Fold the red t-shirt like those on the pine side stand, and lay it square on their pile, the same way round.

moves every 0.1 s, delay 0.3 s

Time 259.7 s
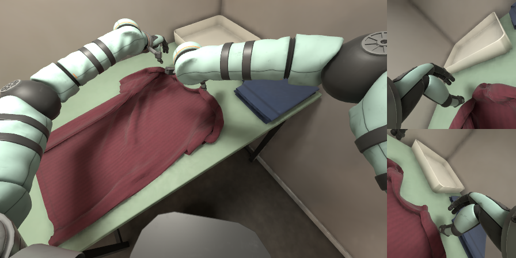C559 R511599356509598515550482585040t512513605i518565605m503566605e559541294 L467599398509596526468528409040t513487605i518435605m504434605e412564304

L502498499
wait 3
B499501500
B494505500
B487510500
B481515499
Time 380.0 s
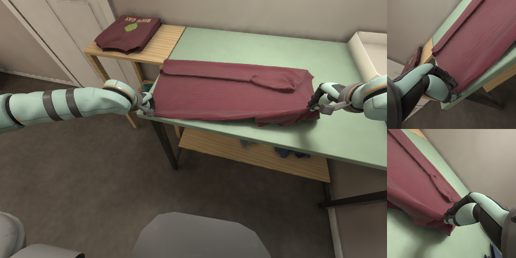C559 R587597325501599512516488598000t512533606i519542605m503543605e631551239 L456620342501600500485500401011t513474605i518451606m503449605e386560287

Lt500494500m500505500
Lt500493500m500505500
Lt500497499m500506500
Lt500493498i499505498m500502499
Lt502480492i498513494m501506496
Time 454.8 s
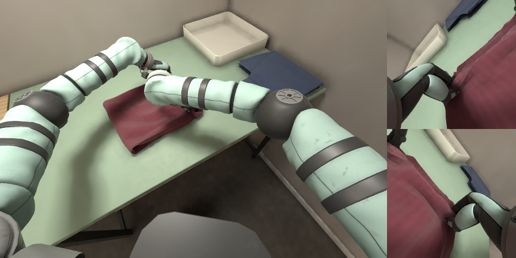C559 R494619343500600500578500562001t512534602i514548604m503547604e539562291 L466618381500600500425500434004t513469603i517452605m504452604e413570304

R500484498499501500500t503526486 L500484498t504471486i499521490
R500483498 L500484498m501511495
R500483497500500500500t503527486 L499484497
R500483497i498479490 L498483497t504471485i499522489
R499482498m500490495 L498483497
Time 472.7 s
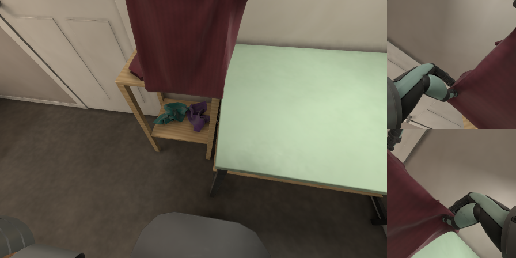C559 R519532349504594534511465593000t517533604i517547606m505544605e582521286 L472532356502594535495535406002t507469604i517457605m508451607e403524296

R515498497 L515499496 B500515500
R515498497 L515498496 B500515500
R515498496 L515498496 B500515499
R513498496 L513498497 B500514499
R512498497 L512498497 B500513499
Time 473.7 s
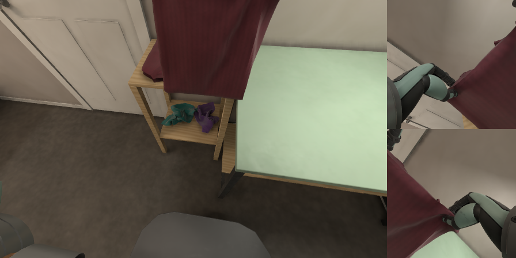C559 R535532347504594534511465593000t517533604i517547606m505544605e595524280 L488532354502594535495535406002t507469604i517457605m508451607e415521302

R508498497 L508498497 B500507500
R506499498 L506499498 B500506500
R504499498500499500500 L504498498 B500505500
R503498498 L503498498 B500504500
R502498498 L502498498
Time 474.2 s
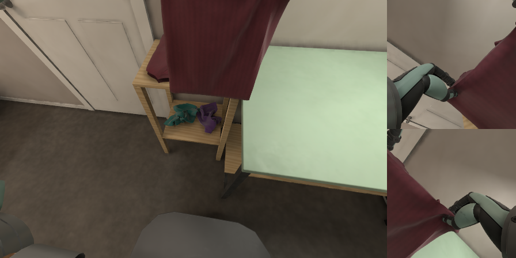C559 R539532346503594534511465593000t517533604i517547606m505544605e599525278 L492532353502594535495535406002t507469604i517457605m508451607e419520303

R501498498
hold
hold
hold
hold
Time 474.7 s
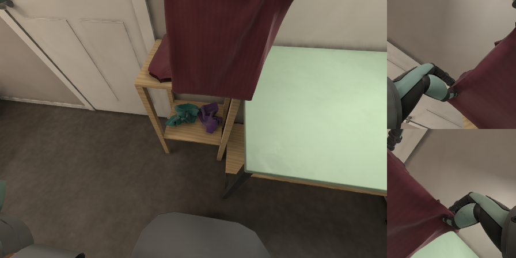C559 R541532346503594534510466593000t517533604i517547606m505544605e600525277 L494532353502594535495535406002t507469604i517457605m508451607e421520303

hold
B501504500
B505514500
B510527500
B514539500
B517548499
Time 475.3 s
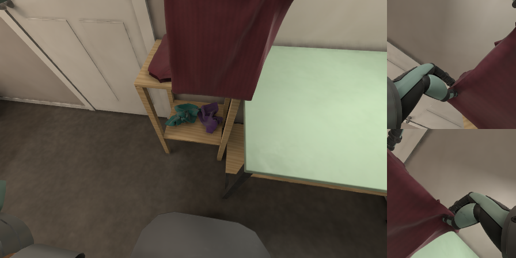C559 R541532346503594534510465593000t517533604i517547606m505544605e599525278 L494532353502594535495535406002t507469604i517457605m508451607e420520304

B520553499
B520554500
B518551500
B516544500
B513535500
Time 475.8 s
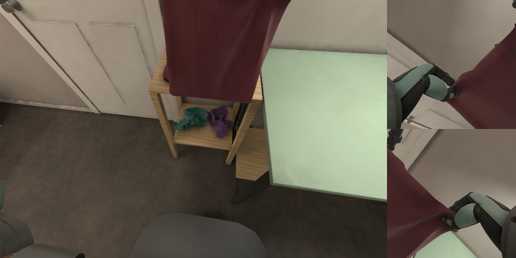C559 R540532347503594534510466593000t517533604i517547606m505544605e600525278 L493532353502594535495535406002t507469604i517457605m508451607e420520303

B509523500
B504510500
B506502500
B517500500
B530501499
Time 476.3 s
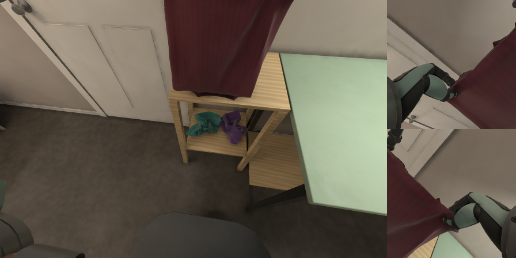C559 R541532346504594534510466593000t517533604i517547606m505544605e602525276 L494532352503594535495535406002t507469604i517457605m508451607e423519303

B540502499
B547502500
B550502500
B549502499
B545502499
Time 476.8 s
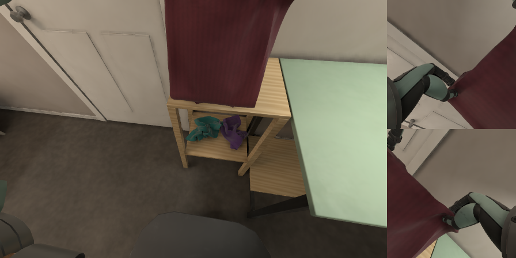C558 R541532347503594535510465593000t517533604i517547606m505544605e599526280 L494532354502594535495535407002t507469604i517457605m508451607e420520306

B537502500
B525501500
B513500500
hold
hold
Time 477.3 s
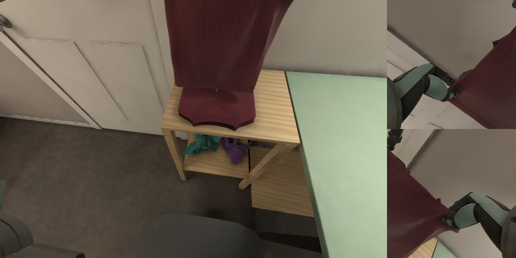C559 R541532346503594534510466593000t517533604i517547606m505544605e599525276 L494532352502594535495535406002t507469604i517457605m508451607e420519302

hold
hold
hold
hold
hold
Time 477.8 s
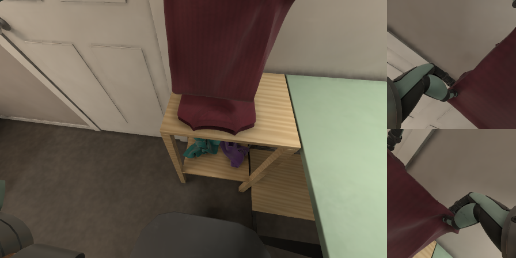C558 R541531346503594535510465593000t517533604i517547606m505544605e600525278 L494531352502594535495535407002t507469604i517457605m508451607e420519304

hold
R500498497
hold
hold
L500499500
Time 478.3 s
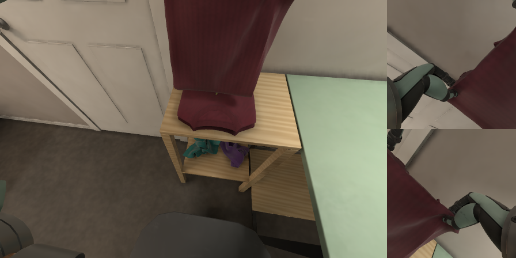C559 R541532346503594534510466593000t517533604i517547606m505544605e600525277 L494532353502594535495535406002t507469604i517457605m508451607e420520303

hold
hold
hold
hold
hold
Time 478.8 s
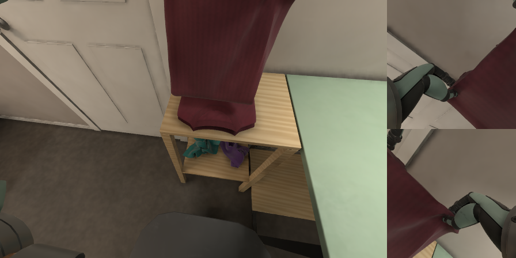C559 R541532346503594534510466593000t517533604i517547606m505544605e600525277 L494532353502594535495535406002t507469604i517457605m508451607e420520303

hold
hold
hold
hold
hold
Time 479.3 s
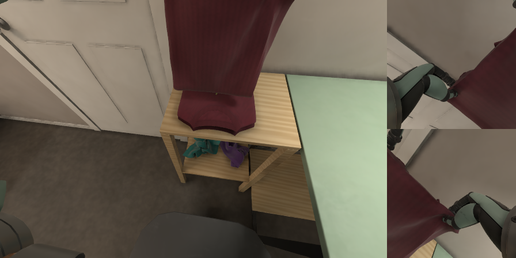C559 R541532346503594534510466593000t517533604i517547606m505544605e600525277 L494532353502594535495535406002t507469604i517457605m508451607e420520304

hold
hold
hold
hold
hold
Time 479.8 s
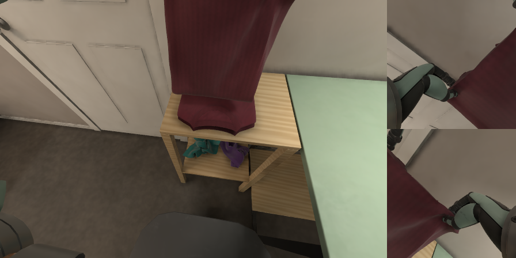C559 R541532346503594534510466593000t517533604i517547606m505544605e600525277 L494532353502594535495535406002t507469604i517457605m508451607e420520304

hold
hold
hold
hold
hold
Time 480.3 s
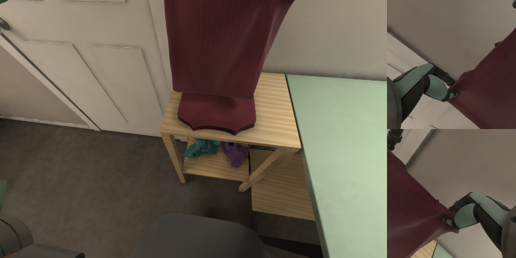C559 R541532346503594534510466593000t517533604i517547606m505544605e600525277 L494532353502594535495535406002t507469604i517457605m508451607e420520304

R501495501 L501496500
R502493503501500500500 L502493503501500500500
R503492504502500500500 L503492505502500500500
R503492505503500499500 L504492505502500500500
R503491506 L504491506503500500500
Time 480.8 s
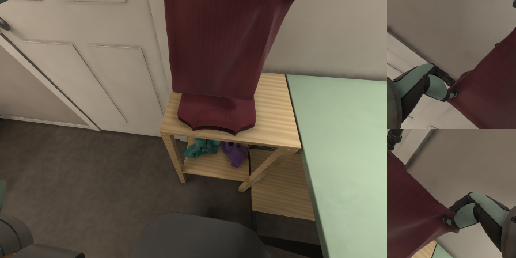C559 R541531347503594534510466593000t517533604i517547606m505544605e600525278 L494531353502594535495535406002t507469604i517457605m508451607e421520304

R504491507502500500500 L503491507503500500500
R504491508503500500500 L504491507503500500500
R504491508504500499500 L504491508503500500500
R504490508504500500500 L504491509503501500500
R503491509503500500500 L504491509504500499500
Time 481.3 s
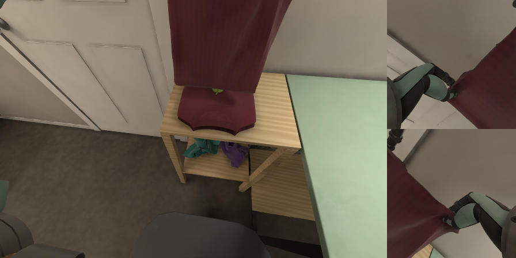C559 R543528351504593538510462592000t517533604i517547606m505544605e599525278 L496528357502592538495538408002t507469604i517457605m508451607e424519304

R503492510504501499500 L504492510504500499500
R503493510504500499500 L503493511504500500500
R504494511504500500500 L503494511504500500500
R504495512504500500500 L503494511504500500500
R503496512505500499500 L503495512504500499500
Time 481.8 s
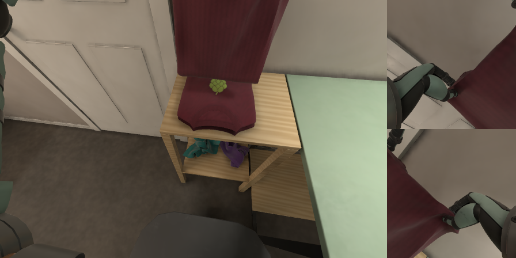C559 R545523357505590543510456589000t517533604i517547606m505544605e597526279 L499523364503590544495544410002t507468604i517457605m508451607e428520306

R502497512505500499500 L503497512505500499500
R502497513505500500500 L502498513505500500500
R503498514505500500500 L502499515505501500500
R502499515506500499500 L503499515506501500500
R502499515506500499500 L502499515506500500500
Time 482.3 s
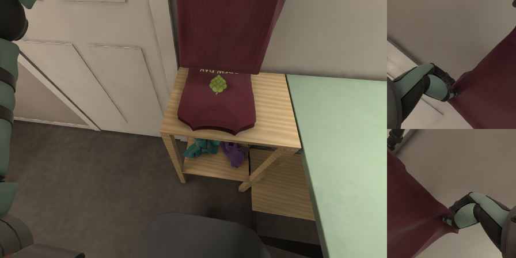C559 R547522365506586550509450586000t517533604i517547606m505544605e596528281 L501522371503587550496550414002t506468604i517457605m508451607e431521307

R502498514505500499500 L502498515506500499500
R502498514505500500500 L502498513506500499500
R502499512505500500500 L501500511505500500500
R502501510505500499500 L501501510504500500500
R501505509504500499500 L501505509504500499500
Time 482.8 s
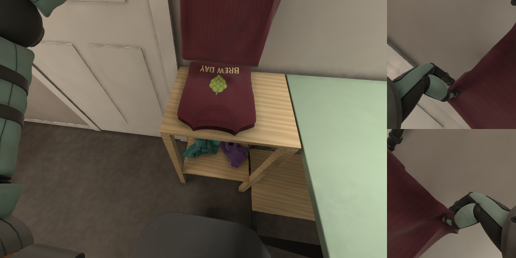C559 R549522374507581558509442581000t517533604i517547606m505544605e594531283 L502521381503581558495558419002t506468604i517457605m508451607e434524308

R501509508504500500500 L501509508504500499500
R501512507504500500500 L501511508503500500500
R501513507503500500500 L501513507503500500500
R500512506502500500500 L501513506503501500500
R500511505502500500500 L501512505502501500500
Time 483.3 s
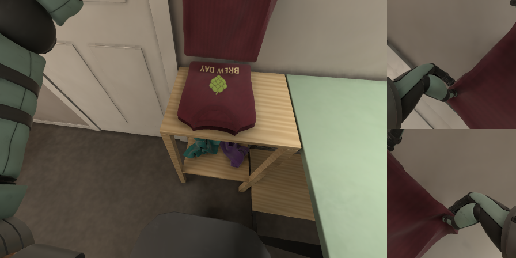C559 R550524381507576564508436576000t517533603i517547606m505545605e593534284 L503524388504576564496564424002t506468603i517457605m508451607e436528309

R501510505503500500500 L500510504502500500500
R501509504503500499500 L500509504503500500500e503506502
R501509504502500499500m499490494 L501509504e503504501
R500508504502500500500 L500508504502500500500
R500507503 L500507503
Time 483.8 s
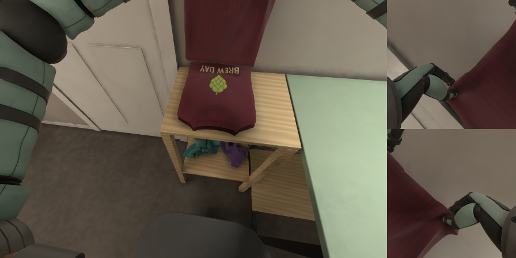C559 R551532385507573568508432573000t517533603i517547606m505545605e593540285 L504532392504574567496568426002t506468603i517457605m508451607e436533310

R500507503501500500500t500529485 L500507503502500499500
R501506502502500500500 L500506502
R500505501i498476488 L500505501501500500500
R500502500 L500502500
hold
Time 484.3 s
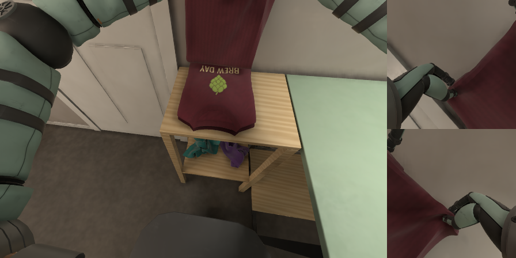C559 R551537388508571570508430571000t517533603i517548606m502543604e592543286 L504537395504571570496570429002t506468603i517457605m508451607e437535311

Rt500529484i497475487m502491495
hold
hold
hold
R499497498 L499498499
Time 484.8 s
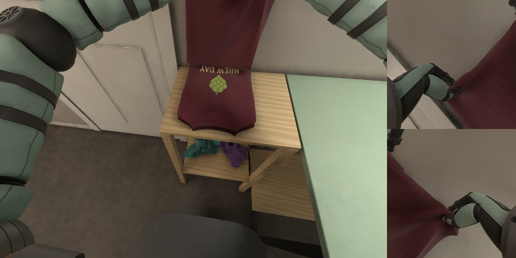C559 R551539389508571570508429570000t518534604i519548606m503543604e592545286 L504539396504571571496571429001t506468603i517457605m508451607e437537311

hold
L498498498
R499498499
hold
L500498498
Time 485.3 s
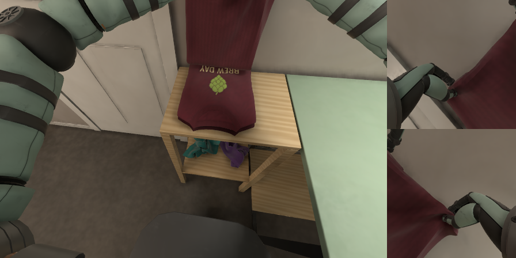C559 R551539389508571570508429570000t518534604i519548606m504544605e592545286 L504539396504571571496571429001t506468603i517457605m508451607e437537311

hold
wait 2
R500499494e502498499 L501498495
R501500491500500499500 L502499492
R503500493 L502500493
R503500499 L503500498
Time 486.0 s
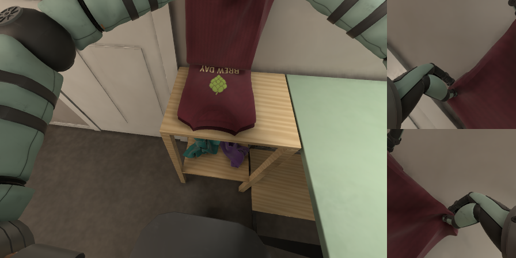C559 R551539389508571570508429570000t518534604i519548606m504544605e592544286 L504539396504571571496571429001t506468603i517457605m508451607e437537311

R504501510 L504501510
R504502519 L504502520
R502505514 L502505514
R500508504 L500509503
R499513497 L499514497
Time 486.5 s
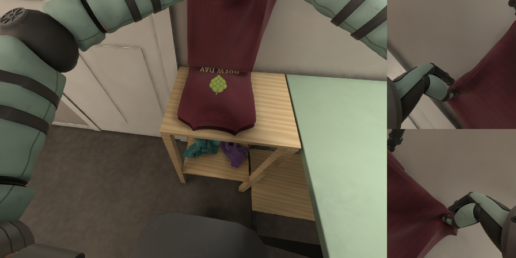C559 R553540390508571570507429570000t518534604i519548606m504544605e593544286 L506540397504571571496571429001t506468603i517457605m508451607e439537312

R499517495501500500500 L499517496e499508501
R500518493502500500500 L499518493501500500500
R499517490502500500500 L498516490502500500500
R497515485502500500500e508511495 L497515485503500500500
R495515479502500500500 L496516479503500500500
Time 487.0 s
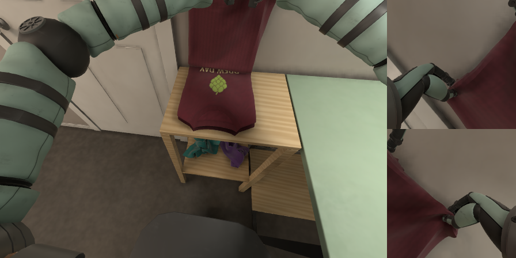C559 R553547393508570571507429570000t518534604i519548606m504544605e591548286 L507547400504571571496571429001t506468603i517457605m508451607e440540312

R495517474503500500500 L494518474503500500500
R495520472504500499500 L494520472504500500500
R494522472505500499500 L494522472504500500500
R495522474504500500500 L495522474504500500500e488517497
R497513484502500500500 L497513484
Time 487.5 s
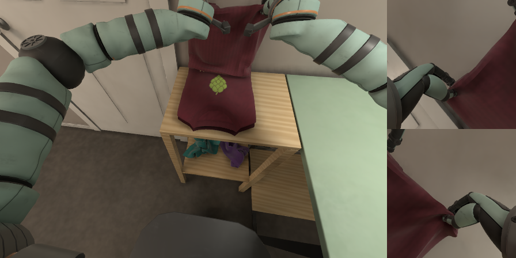C559 R552557384508567574507426567000t518534604i519548606m504544605e598557282 L505557391504567574496574433001t506468603i517457605m508451607e433548312

L499503493501500500500
R499499498
hold
hold
hold
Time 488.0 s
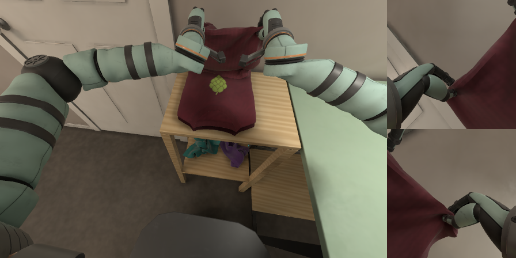C559 R550566374509563577507422563000t518534604i519548606m504544605e602566278 L503566381504563578496578438001t506468603i517456605m508451607e428555311

hold
hold
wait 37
R500495500 L500495500
R500492501 L500492501499500500500
R500490501499500500500 L500491501
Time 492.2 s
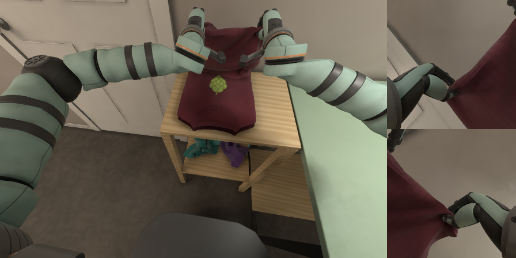C559 R550566374509563577507422563000t518534604i519548606m504544605e602566278 L503566381504563578496578437001t506468603i517456605m508451607e428555311

R500490501e499490503 L500489501499500500500
R500489501499500500500 L500488501498500500500
R501488501498500500500 L500488501498500500500
R501487501498500500500 L500488501498500500500
R500486501498500500500 L500487501498500500500
